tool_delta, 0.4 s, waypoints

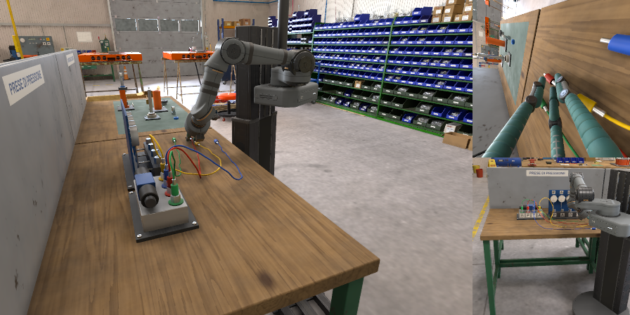R -212 410 1315, -29 57 77, 91 41 5, 24. Base. Camera 432, 0 36 93, 100 1 0

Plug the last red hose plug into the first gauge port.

R499501499499500501485 B500500500
